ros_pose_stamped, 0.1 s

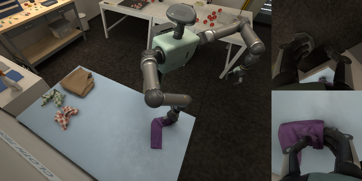R 391 -205 822, -4 -14 -99, 31 94 -14, 39, tips 0 -29 145, 23 28 147, 0 28 147, -23 28 147. L 406 421 994, 0 0 -100, 97 -23 0, 43, tips 0 31 145, 23 -30 146, 0 -30 147, -23 -30 147. Base. Camera 649 -659 1824, -53 29 -80, 48 88 0
right_pose: {position: {x: 0.3907, y: -0.2055, z: 0.8217}, orientation: {x: -0.160, y: -0.985, z: 0.071, w: 0.009}}
right_gripper: {position: 0.0392}
right_thumb: {thumb_x: 0.0000, thumb_y: -0.0292, thumb_z: 0.1451}
right_index: {index_x: 0.0230, index_y: 0.0278, index_z: 0.1467}
right_middle: {middle_x: 0.0000, middle_y: 0.0277, middle_z: 0.1468}
right_ring: {ring_x: -0.0230, ring_y: 0.0277, ring_z: 0.1466}
left_pose: {position: {x: 0.4059, y: 0.4212, z: 0.9938}, orientation: {x: 0.784, y: 0.621, z: 0.001, w: 0.001}}
left_gripper: {position: 0.0435}
left_thumb: {thumb_x: 0.0000, thumb_y: 0.0314, thumb_z: 0.1450}
left_index: {index_x: 0.0230, index_y: -0.0296, index_z: 0.1463}
left_middle: {middle_x: 0.0000, middle_y: -0.0298, middle_z: 0.1468}
left_ring: {ring_x: -0.0230, ring_y: -0.0297, ring_z: 0.1465}
base: {forward: 0.0000, left: 0.0000, turn_left: 0.000}

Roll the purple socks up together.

right_pose: {position: {x: 0.3888, y: -0.2098, z: 0.8212}, orientation: {x: -0.159, y: -0.984, z: 0.073, w: 0.010}}
right_gripper: {position: 0.0297}
right_thumb: {thumb_x: 0.0000, thumb_y: -0.0243, thumb_z: 0.1451}
right_index: {index_x: 0.0230, index_y: 0.0228, index_z: 0.1467}
right_middle: {middle_x: 0.0000, middle_y: 0.0217, middle_z: 0.1468}
right_ring: {ring_x: -0.0230, ring_y: 0.0227, ring_z: 0.1466}
left_pose: {position: {x: 0.4059, y: 0.4210, z: 0.9940}, orientation: {x: 0.784, y: 0.621, z: 0.001, w: 0.001}}
left_gripper: {position: 0.0441}
left_thumb: {thumb_x: 0.0000, thumb_y: 0.0315, thumb_z: 0.1449}
left_index: {index_x: 0.0230, index_y: -0.0298, index_z: 0.1463}
left_middle: {middle_x: 0.0000, middle_y: -0.0296, middle_z: 0.1461}
left_ring: {ring_x: -0.0230, ring_y: -0.0294, ring_z: 0.1460}
base: {forward: -0.0001, left: -0.0001, turn_left: 0.000}
